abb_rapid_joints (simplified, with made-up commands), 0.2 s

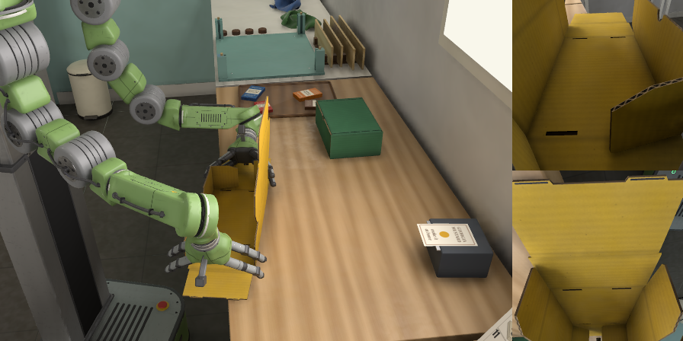R joints 25 1 66 27 153 134 -75, 509 -294 898, -3 42 -91, -100 -8 0, 126, tips 19 -100 127, 18 102 129, -18 103 129, -18 -102 129. L joints 12 1 19 66 114 -117 30, 488 35 903, 8 -96 -26, -100 -7 -6, 126, tips 18 90 137, 18 -89 137, -18 -89 137, -18 89 137. Torso joints 756. Base. Camera 790 -1115 1711, -18 82 -55, 98 19 -3
T_ROB_R: MoveAbsJ [24.9,1.2,66.1,26.7,153.1,133.7,-75.0], v10, fine, tool0;
T_ROB_R: g_MoveTo 126.1;
T_ROB_R: Set_thumb [18.5,-100.5,127.2];
T_ROB_R: Set_index [18.4,102.2,129.0];
T_ROB_R: Set_middle [-18.4,102.6,128.6];
T_ROB_R: Set_ring [-18.4,-102.3,128.5];
T_ROB_L: MoveAbsJ [11.7,0.6,19.1,65.8,114.1,-117.3,29.7], v10, fine, tool0;
T_ROB_L: g_MoveTo 126.1;
T_ROB_L: Set_thumb [18.1,89.6,136.8];
T_ROB_L: Set_index [18.4,-89.4,136.7];
T_ROB_L: Set_middle [-18.4,-89.4,136.8];
T_ROB_L: Set_ring [-18.4,89.4,136.6];
Set_torso [756.0];
Set_base [0.0,0.0,0.0];

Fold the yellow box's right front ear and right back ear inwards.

T_ROB_R: MoveAbsJ [21.9,-2.7,67.4,30.1,154.2,133.1,-71.5], v150, fine, tool0;
T_ROB_R: Set_thumb [18.5,-101.4,127.7];
T_ROB_R: Set_index [18.4,102.1,129.7];
T_ROB_R: Set_middle [-18.4,102.4,129.0];
T_ROB_R: Set_ring [-18.4,-102.8,128.1];
T_ROB_L: MoveAbsJ [11.7,0.5,19.1,65.9,114.1,-117.2,29.6], v10, fine, tool0;
T_ROB_L: Set_thumb [17.9,89.5,136.9];
T_ROB_L: Set_index [18.4,-87.5,137.7];
T_ROB_L: Set_middle [-18.4,-89.4,136.9];
T_ROB_L: Set_ring [-18.4,85.9,138.5];
Set_base [0.0,-0.1,0.0];
